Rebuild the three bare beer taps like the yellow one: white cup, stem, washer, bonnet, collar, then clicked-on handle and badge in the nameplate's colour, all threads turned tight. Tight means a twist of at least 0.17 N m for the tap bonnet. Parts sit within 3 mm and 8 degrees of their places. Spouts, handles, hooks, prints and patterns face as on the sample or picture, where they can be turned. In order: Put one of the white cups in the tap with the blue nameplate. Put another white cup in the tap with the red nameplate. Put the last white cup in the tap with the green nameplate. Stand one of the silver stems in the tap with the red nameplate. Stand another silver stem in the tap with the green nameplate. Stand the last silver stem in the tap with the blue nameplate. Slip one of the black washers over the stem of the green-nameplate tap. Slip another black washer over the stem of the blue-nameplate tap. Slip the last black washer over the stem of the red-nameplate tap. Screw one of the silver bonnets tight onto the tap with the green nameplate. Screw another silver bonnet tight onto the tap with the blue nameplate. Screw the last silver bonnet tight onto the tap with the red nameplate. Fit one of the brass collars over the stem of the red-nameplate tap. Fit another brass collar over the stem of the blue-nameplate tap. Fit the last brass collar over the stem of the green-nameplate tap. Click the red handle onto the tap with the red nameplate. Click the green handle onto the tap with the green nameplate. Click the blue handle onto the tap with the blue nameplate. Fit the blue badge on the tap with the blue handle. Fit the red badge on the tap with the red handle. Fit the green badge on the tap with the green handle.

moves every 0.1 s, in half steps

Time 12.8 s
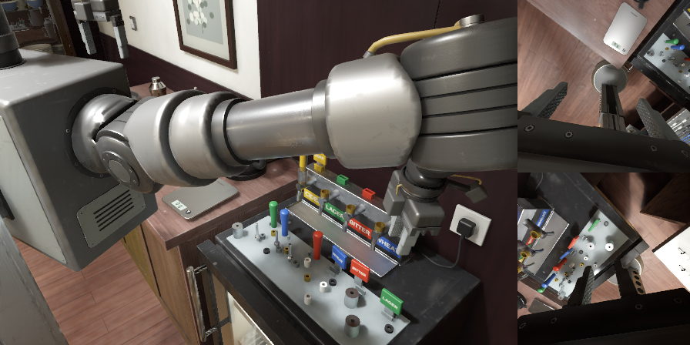C532 R558621374494599513503514401033e539526314 L404555483500600500586500449110e343465454

R459562495506504513500e506574473
R453562510506502513500e509576484
R451558520505498512500e514578496
R450556531505494512500e517578503
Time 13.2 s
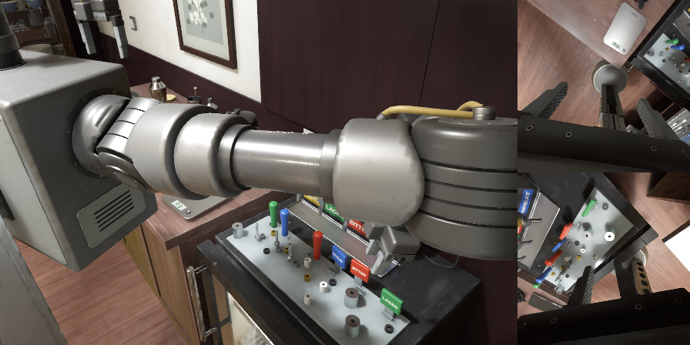C532 R548634377485597518501518402033e540542310 L404554483500600500586500449110e343466454

R447550539506490510500e517572514
R448544546504486509500e521562528
R450538547502484508500e522554538
R453532549501484505500e523550541
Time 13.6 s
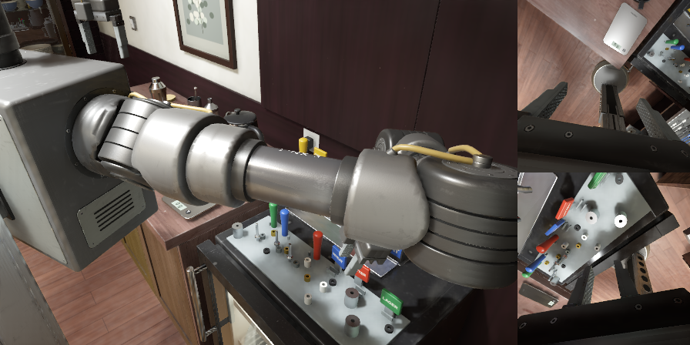C532 R537643386477595518510521403033e545555315 L404555483500600500586500449110e343465454

R455524550501482503500e521542547 Le501500503
R461518547500480500500e523532552
R465512549499476497500e526520563
R470508545499476495500e523510564
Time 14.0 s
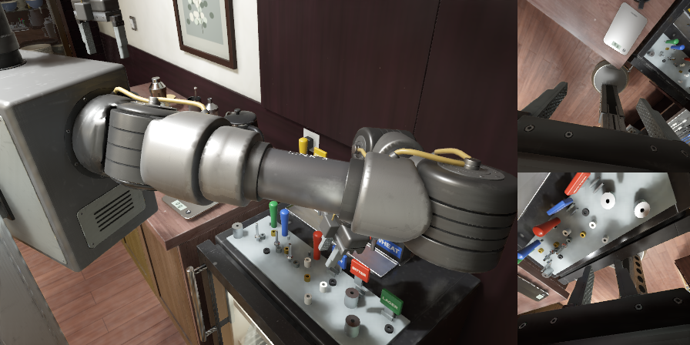C532 R530647396475596514524521405033e549562326 L404555483500600500586500449110e343466454

R478502538498478492500e518502557
R483500534498480492500e517496558
R490496529496480491500e515490555
R498492524497480489500e513484554
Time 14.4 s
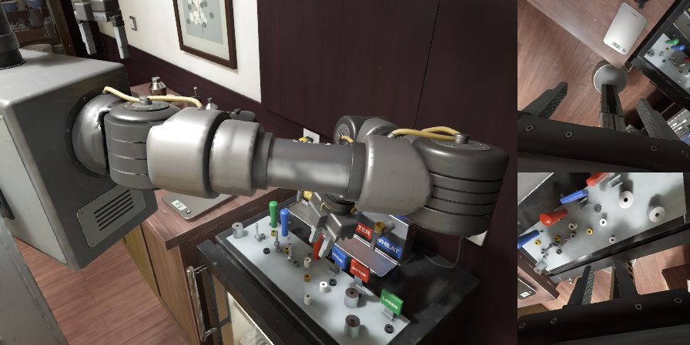C532 R527646403479597509540517410033e553562339 L404555483500600500586500449110e343465455

R502490520496482486500e510478550
R505488519496484486500e510474547
R509488517496486486500e505474540
R512486511495488488500e504474537
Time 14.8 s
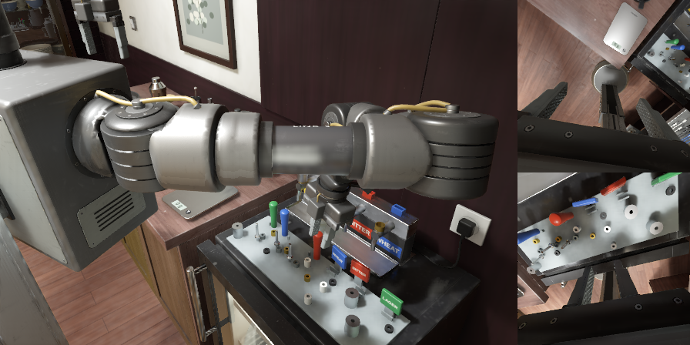C532 R528644406488599505551510414033e555557348 L404555483500600500586500449110e343466454

R514486508495488488500e502474533
R512488507497490489500e500476528
R513488505497492489500e500476523 Le499500502
R513486505497492489500e500476523
